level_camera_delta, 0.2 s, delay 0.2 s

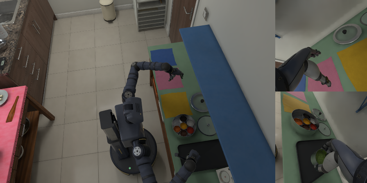R 306 1469 279, 0 100 0, 60 0 80, 36, tips 15 13 124, 15 82 126, 6 45 63, -10 42 56, -22 42 51. L 264 1425 954, 0 100 0, -97 0 -23, 96, tips 15 12 123, 21 -106 124, 4 -106 125, -13 -107 122, -28 -104 102. Base. Camera 2378, -5 86 50, 100 6 0

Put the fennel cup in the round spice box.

R487498570500500500485t500514499i501486499m500500500r500500501l500500500 L500500500
